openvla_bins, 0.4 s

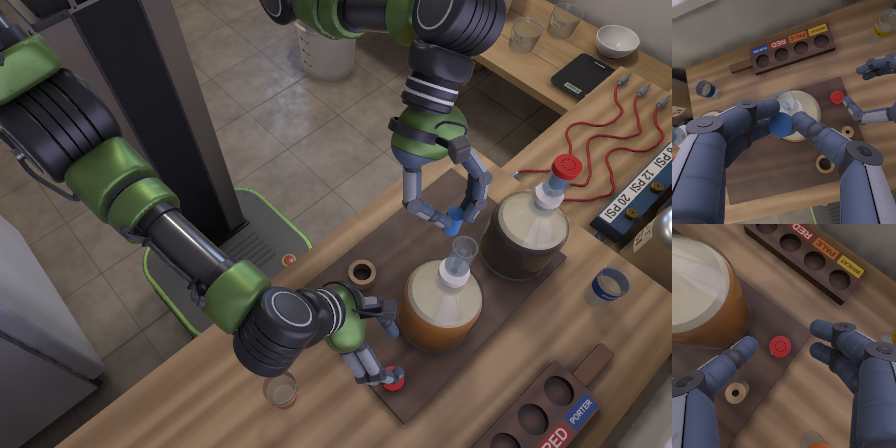R 78 185 694, 61 55 57, -12 78 -62, 47, tips 0 -33 145, 12 31 146, -12 31 147. L 152 -13 610, 38 80 46, -90 43 1, 13, tips 0 15 144, 12 -12 144, -12 -18 146. Base. Camera 853, -1 -52 -86

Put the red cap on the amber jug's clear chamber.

128 143 152 128 128 128 94 128 128 128 128 128 128 128 128 128 128 128 128 128 128 128 0 128 128 128 128 128 128 128 128 128 128 128 128
